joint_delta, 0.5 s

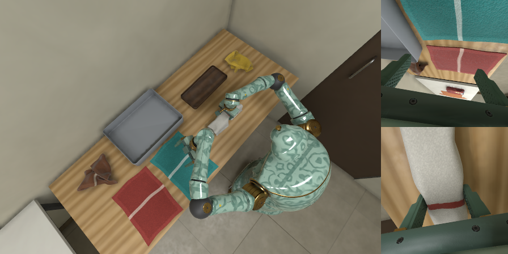R joints 128 18 -87 93 -117 119 -55, 556 -41 89, 1 -1 -100, 100 1 1, 60. L joints 164 46 -119 111 -140 138 -108, 555 339 196, 23 56 -80, -95 31 -6, 110. Torso joints 89. Base. Camera 375 428 1180, 25 -22 -94, -72 -70 -2

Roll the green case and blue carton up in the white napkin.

R501502500502500501500498 L501500500501500501500501 B518500500
